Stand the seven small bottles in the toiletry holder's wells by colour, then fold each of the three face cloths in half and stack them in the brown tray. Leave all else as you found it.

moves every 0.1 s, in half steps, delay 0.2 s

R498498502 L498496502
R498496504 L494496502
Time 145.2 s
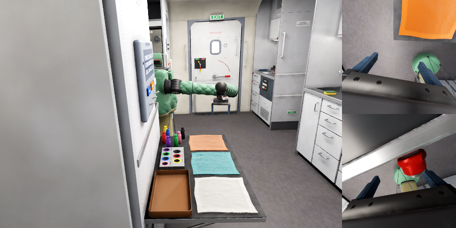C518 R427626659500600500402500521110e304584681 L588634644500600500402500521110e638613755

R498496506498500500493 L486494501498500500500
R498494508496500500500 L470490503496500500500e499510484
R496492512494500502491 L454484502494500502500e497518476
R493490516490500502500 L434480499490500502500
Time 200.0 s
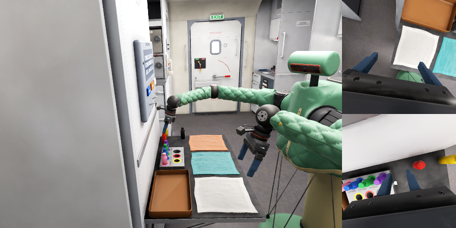C518 R479640594466594501503501600038e586595684 L564617432466594501502500600110e661587335

R500500590 Le492490502
R501496588
R500496590
R501500588
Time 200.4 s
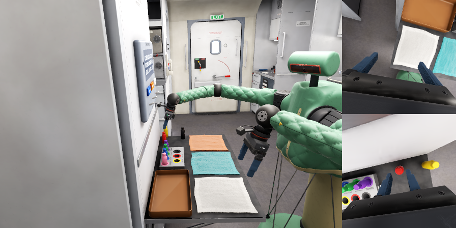C518 R478641613466594501503500600038e595593693 L564617432466594501502500600110e661586335

R499500582
R499508574
R502516560
R502528540
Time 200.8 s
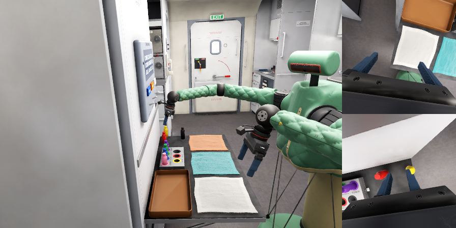C518 R478642631466594501503501600038e603595700 L564617432466594501502500600110e661586335

R501536518
R502536508
R502530502
R502520500
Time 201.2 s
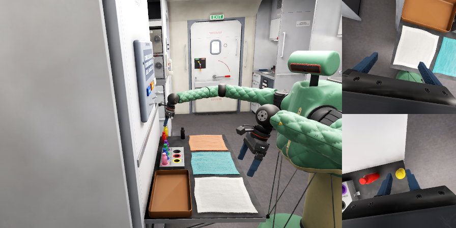C518 R478650636466594501503500600038e606598701 L564617432466594500502500600110e661586335

R502512500
R502504500
hold
R502498500500500500494
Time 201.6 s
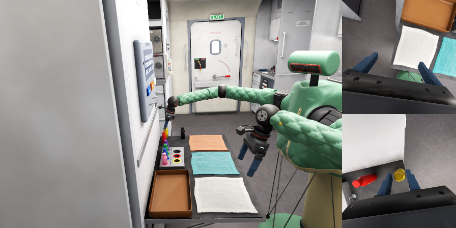C518 R478653636466594501503500600038e606599701 L564617432466594500502500600110e661586335

hold
R502498502500500500494
hold
R502496500500500500494
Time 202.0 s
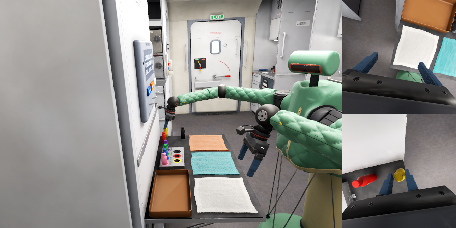C518 R478653636466594501503500600027e606599701 L564617432466594501502500600110e661586335

hold
R502498500500500500494
hold
hold
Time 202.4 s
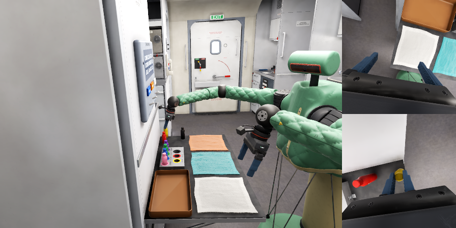C518 R478653636466594501503500600020e605599701 L564617432466594501502500600110e661586335

hold
R502488502
R502476502
R502462500500500500504
R504454496
R515452483
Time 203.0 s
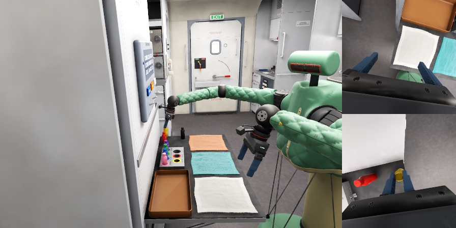C518 R478650636466594501503500600020e605598701 L564617432466594500502500600110e661586335

R525458465
R534470447
R540484440
R543490436e484494487
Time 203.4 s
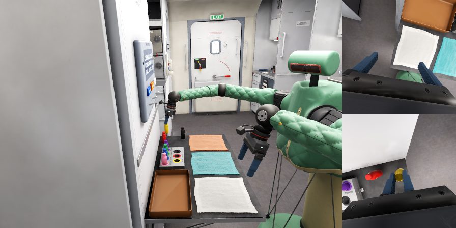C518 R482641631466594501504500600020e605595701 L564617432466594500502500600110e661586335

R543490434e482492487
R539492433
R535494431
R531494431
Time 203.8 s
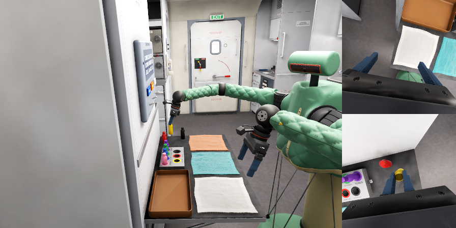C518 R490639616466594501504500600020e603594699 L564617432466594501502500600110e661586335

R527494427
R521496425
R517498427
R515498427e452496456
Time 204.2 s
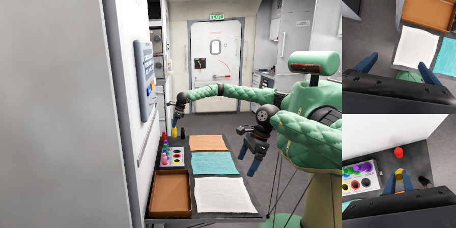C518 R496639600466594501503500600020e596594694 L564617432466594501502500600110e661586335

R513496426e454492456
R511496426 Le490496502
R509498426
R507496424
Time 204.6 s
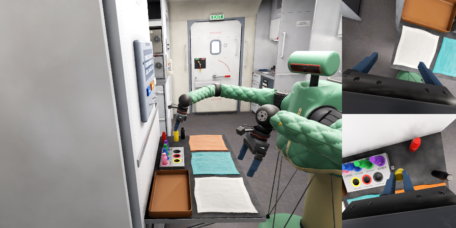C518 R499639583466594501504500600020e587592686 L564617432466594500502500600110e661587335

R505502424
R501498424
R499500426
R499500426
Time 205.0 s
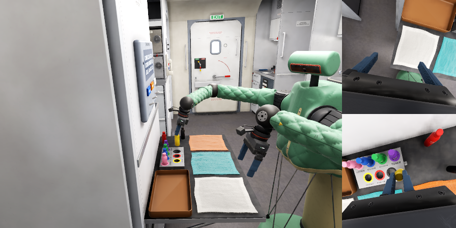C518 R499639566466594501504500600020e577591675 L564617432466594501502500600110e661586335

R499500426
R499498430
R499498436
R498498444
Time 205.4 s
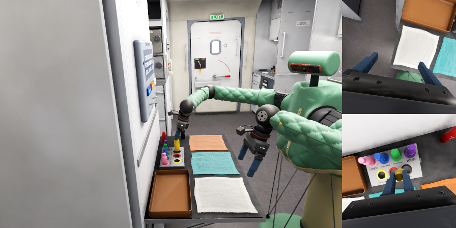C518 R498640549466594501503500600020e568592662 L564617432466594500502500600110e661586335

R500498450
R500500454
R499502464
R501508474
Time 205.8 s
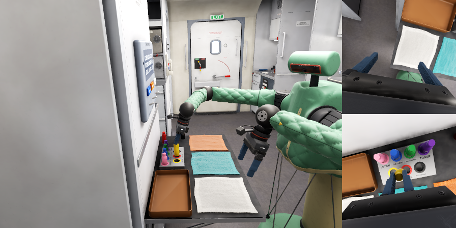C518 R497640535466594501504500600020e562592653 L564617432466594501502500600110e660586335

R501512484
R502512494
R502508500
R502504502
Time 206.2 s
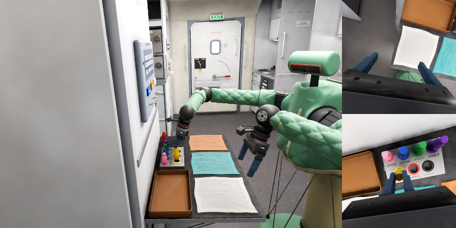C518 R497643531466594501503500600020e561593649 L564617432466594501502500600110e660586335

hold
hold
hold
R502500502
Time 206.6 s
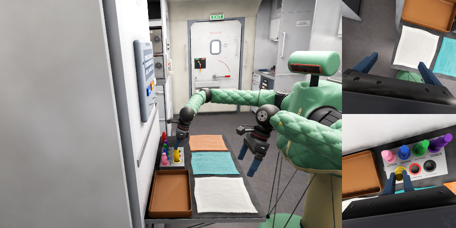C518 R497644531466594501503500600020e561594649 L564617432466594501502500600110e661586335

R502506502
R502512502
R502514502
R502514502
R502514502
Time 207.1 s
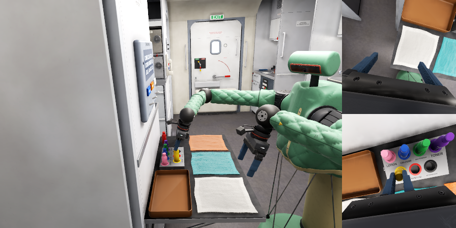C518 R497647531466594501503500600020e561595649 L564617432466594501502500600110e660586335

R502514500
R502510500
R502506502
R502504502
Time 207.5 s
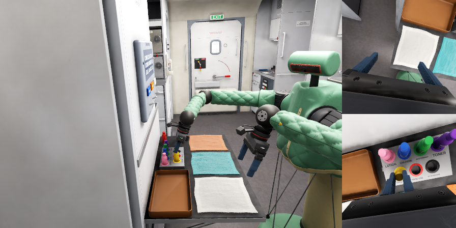C518 R497650531466594501503500600020e560597649 L564617432466594501502500600110e660586335

hold
R504498502
hold
hold
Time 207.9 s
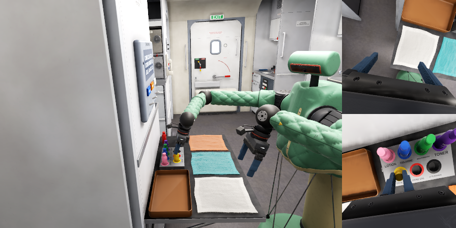C518 R497651531466594501503500600020e560597649 L564617432466594501502500600110e660586335

R502498502500500500518
hold
hold
hold
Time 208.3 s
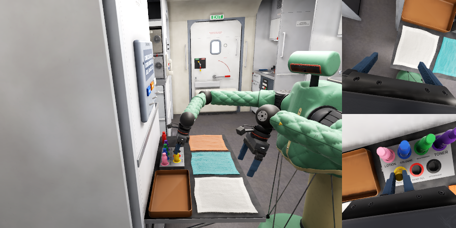C518 R497652531466594501503500600038e561598649 L564617432466594501502500600110e660586335

hold
hold
R502486502
R502474502
R502460502
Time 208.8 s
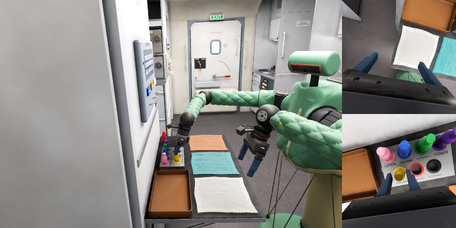C518 R497651531466594501503500600038e561597649 L564617432466594501502500600110e660586335

R500452508
R495452532
R488464556
R481480573
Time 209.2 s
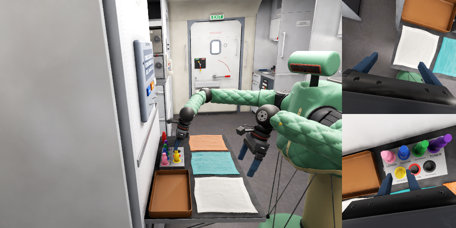C518 R496642534466594501503500600038e562593651 L564617432466594501502500600110e660586335

R479494581
R479498583
R479498581
R479498581
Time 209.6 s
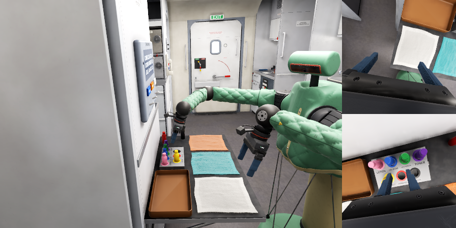C518 R491640553466594501503500600038e568592663 L564617432466594501502500600110e660586335

R479498581
R479498585
R479500583
R479500581
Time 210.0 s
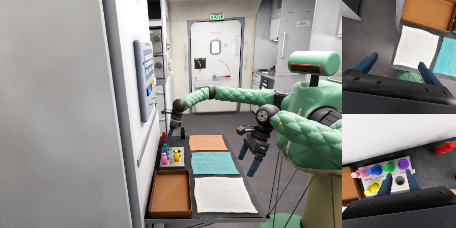C518 R487640568466594501503500600038e576593673 L564617432466594501502500600110e661586335

R479498581
R481498581
R481500581e525498527
R479500579e521502523
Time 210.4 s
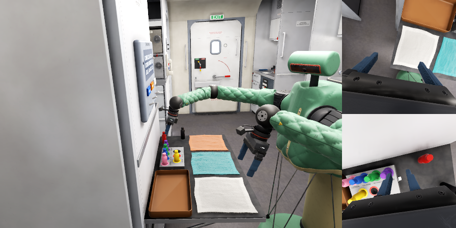C518 R481641588466594501503500600038e583594682 L564617432466594501502500600110e661587335

R479498577e519508521
R483508565e515510517
R488520554
R493532536
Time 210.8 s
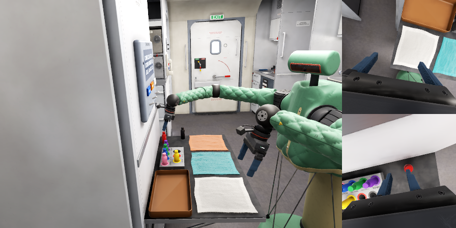C518 R477641602466594501503500600038e589594688 L564617432466594501502500600110e661586335

R497536518
R500534506
R502528502
R504520500
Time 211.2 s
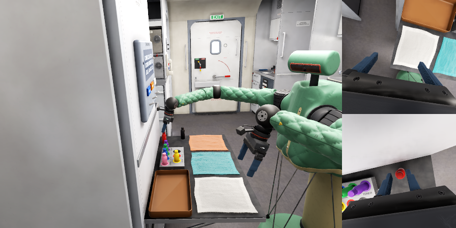C518 R476649607466594501503500600038e591598689 L564617432466594501502500600110e661586335

R502512502
hold
hold
R502498500500500502494
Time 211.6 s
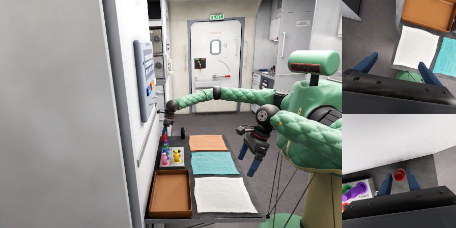C518 R476653607466594501503500600038e591599689 L564617432466594501502500600110e661586335

hold
R504498502500500500500
R502496502500500500494
R502496502
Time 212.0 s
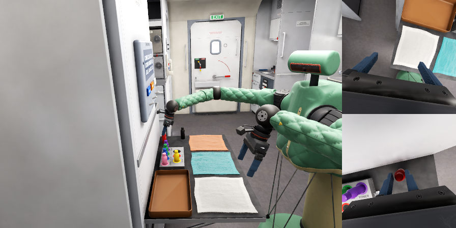C518 R476653607465594501503500600032e591599690 L564617432466594501502500600110e661586335

R502498502500500500494
hold
R502498502500500500494
hold
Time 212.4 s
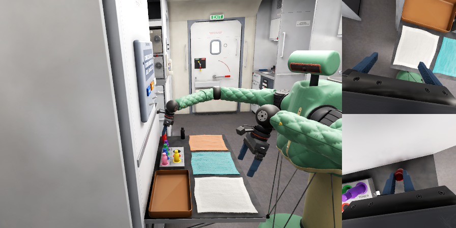C518 R476653607466594501503500600021e591599690 L564617432466594501502500600110e661586335

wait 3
R502488502
R502474502
R504460500
R508452496
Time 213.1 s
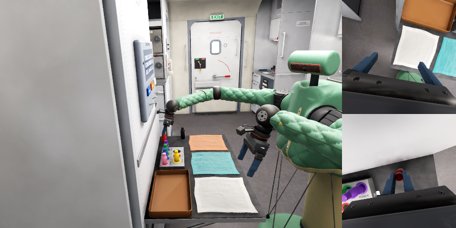C518 R476651607466594501503500600020e591599690 L564617432466594501502500600110e661586335

R519450483
R533458467
R544472456
R552486446e488492490 Le490496502
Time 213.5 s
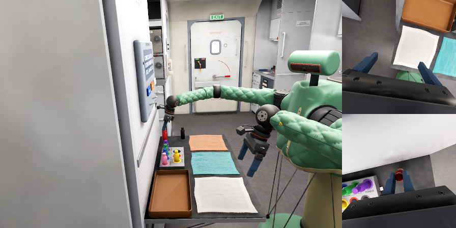C518 R479641603465594501503500600020e591595689 L564617432466594501502500600110e661586335

R556494442
R554494444
R550492442
R546494438
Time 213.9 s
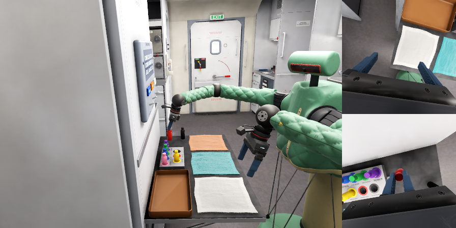C518 R491639591465594502503500600020e589593688 L564617432466594501502500600110e661586335

R537494431
R527496427
R517498427
R509500424e452498444
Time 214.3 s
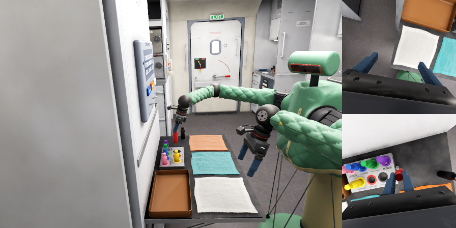C518 R498639577465594502504500600020e583593682 L564617432466594501502500600110e661586335

R503500428e454500444
R499500432e456504444
R496500440e460504446
R496498446e464502449
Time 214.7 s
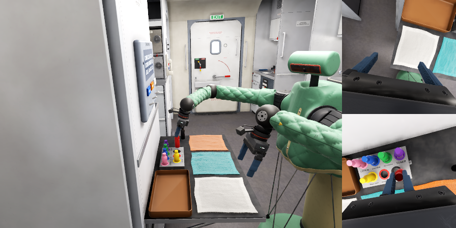C518 R499639559466594502503500600020e574592671 L564617432466594501502500600110e661586335

R498500454e470506455
R499502462e476504461
R501508474 Le492498502
R501512482e485516477
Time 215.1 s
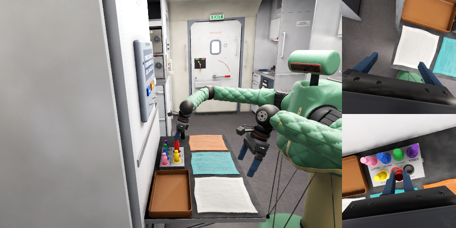C518 R498640549466594502503500600020e568592663 L564617432466594501502500600110e661587335

R500510492e491516486 Le492490502
R504516500
hold
hold
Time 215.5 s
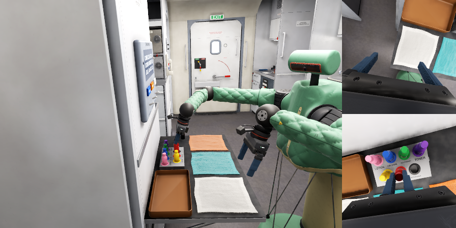C518 R498644545466594501503500600020e567594661 L564617432466594501502500600110e661586335

hold
hold
R502502502
R502508502
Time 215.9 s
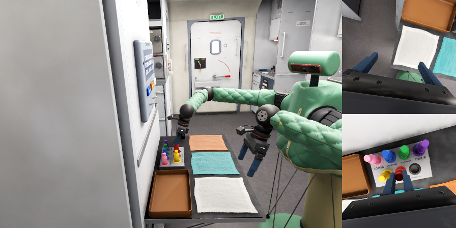C518 R498644545466594501503500600020e567594661 L564617432466594501502500600110e661586335

R502512502
R502514502
R502516502
R502516500
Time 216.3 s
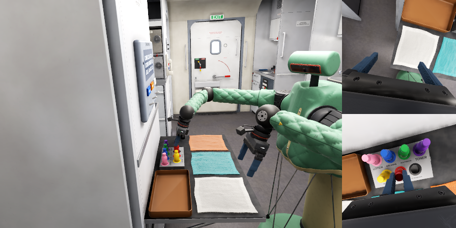C518 R498647545466594501503500600020e567595661 L564617432466594501502500600110e661586335

R502514500
R502510502
R502506502
R502504502
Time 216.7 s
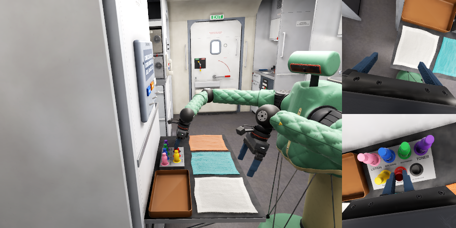C518 R498651545466594501503500600020e567597661 L564617432466594501502500600110e661586335

hold
hold
R502498502500500500518
hold
hold
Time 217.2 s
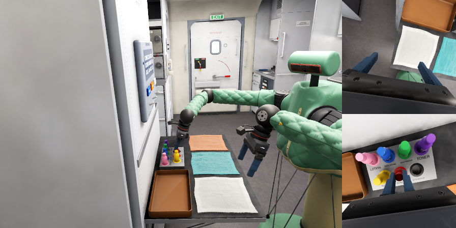C518 R498651545465594501503500600020e567598661 L564617432466594501502500600110e661586335

hold
hold
hold
R502486502
R502474502
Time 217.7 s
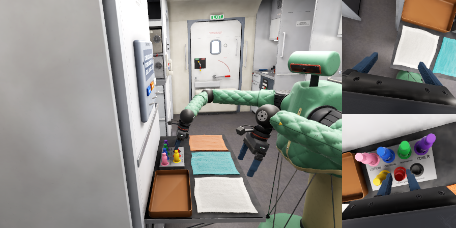C518 R498652545466594501503500600038e567598661 L564617432466594501502500600110e661586335

R504460504
R504452510
R507456532
R512466559
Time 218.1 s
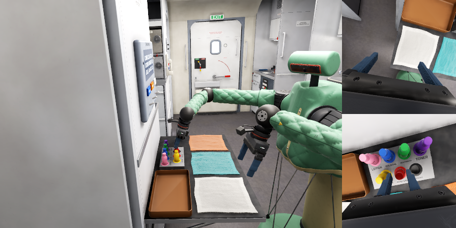C518 R498645546465594502503500600038e567594661 L564617432466594501502500600110e661586335

R515480579
R515492585
R515498587
R515500585
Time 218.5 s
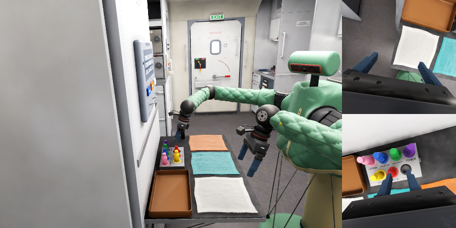C518 R500640561465594501503500600038e576593674 L564617432466594501502500600110e661586335

R515500585
R515500585
R515500587e554500554
R517500587
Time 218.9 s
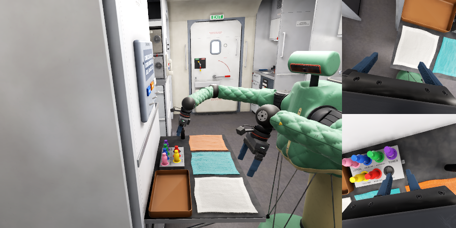C518 R503640580465594501503500600038e588594687 L564617432466594501502500600110e661586335

R517498587
R515500585
R515500587
R515500585
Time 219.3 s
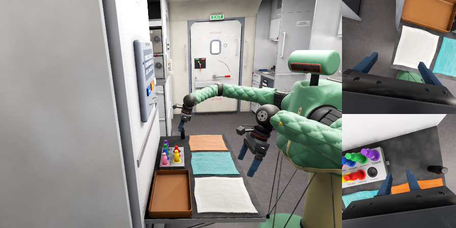C518 R506640596465594501503500600038e602594699 L564617432466594501502500600110e661586335

R515500583
R515502579
R513508571
R510516558
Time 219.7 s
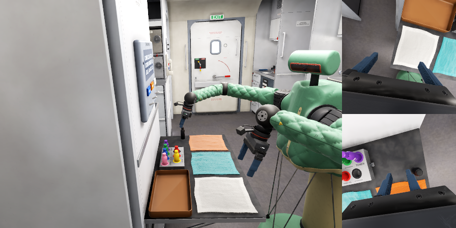C518 R510641617466594501503500600038e616595708 L564617432466594501502500600110e661586335

R507528538
R503538518e504508502
R504538506
R502528500
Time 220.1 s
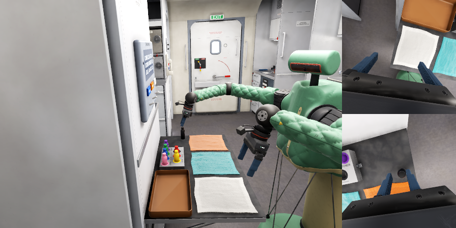C518 R511648626466594501503500600038e622597711 L564617432466594500502500600110e661586335

R502520500
R502512500
R502504500
hold
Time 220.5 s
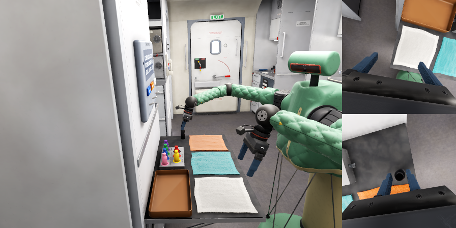C518 R511653626466594501503500600038e622598711 L564617432466594501502500600110e661586335

R502498500500500500494
hold
hold
hold
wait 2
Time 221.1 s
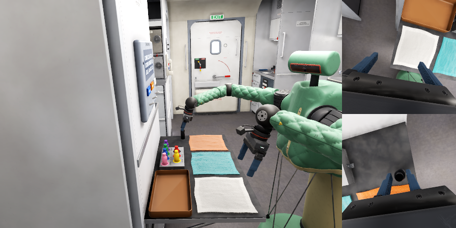C518 R511653626466594501503500600038e622599711 L564617432466594500502500600110e661586335

R502496500500500500494
hold
R502498500500500500494
R502498502
